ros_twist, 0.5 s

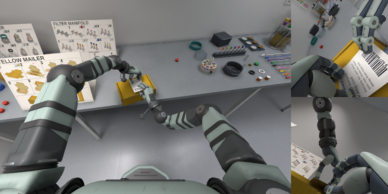R 577 31 904, 75 56 -36, 43 0 90, 27, tips 14 17 105, 19 56 105, 5 56 105, -9 34 55. L 658 62 888, 1 -1 -100, -52 86 -2, 33, tips 12 -17 105, 18 -62 105, 3 -62 105, -11 -63 102. Base. Head 0 55. Camera 126 0 1466, 57 0 -82, 0 -100 0

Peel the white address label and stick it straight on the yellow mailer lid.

right_twist: {linear: {x: -0.067, y: -0.048, z: 0.021}, angular: {x: 0.00, y: 0.00, z: 0.00}}
right_gripper: {position: 0.022}
right_thumb: {thumb_x: -0.002, thumb_y: 0.010, thumb_z: 0.000}
right_index: {index_x: 0.000, index_y: 0.000, index_z: 0.000}
right_middle: {middle_x: 0.000, middle_y: 0.000, middle_z: 0.000}
right_ring: {ring_x: 0.000, ring_y: 0.000, ring_z: 0.000}
left_twist: {linear: {x: 0.000, y: 0.000, z: 0.000}, angular: {x: 0.00, y: 0.00, z: 0.00}}
left_gripper: {position: 0.030}
left_thumb: {thumb_x: 0.000, thumb_y: 0.000, thumb_z: 0.000}
left_index: {index_x: 0.000, index_y: 0.000, index_z: 0.000}
left_middle: {middle_x: 0.000, middle_y: 0.000, middle_z: 0.000}
left_ring: {ring_x: 0.000, ring_y: 0.000, ring_z: 0.000}
cmd_vel: {linear: {x: 0.000, y: 0.000}, angular: {z: 0.000}}
head: {pan: 0.00, tilt: 0.00}
